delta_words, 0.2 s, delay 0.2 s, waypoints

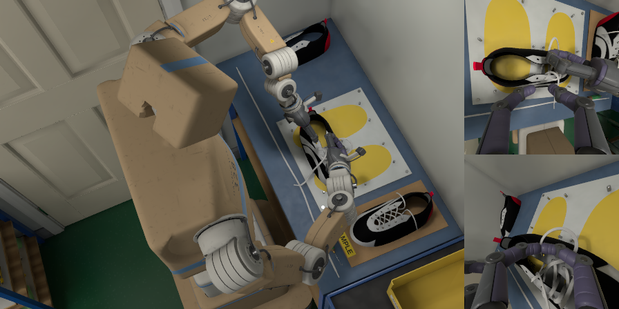R 126 1583 754, 5 51 86, 53 71 -46, 0, tips 0 -8 130, 0 5 132. L 49 1537 753, 35 92 -19, 41 -33 -85, 20, tips 0 19 146, 0 -18 146. Base. Camera 1660, -11 90 41, 99 12 0

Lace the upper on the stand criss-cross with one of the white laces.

R up 1 near 1 tipright 1t500505497i500490494 L right 13 down 6 away 16 tipaway 2 cw 3 tipleft 5 close 1t500500500i500500500 B501500500
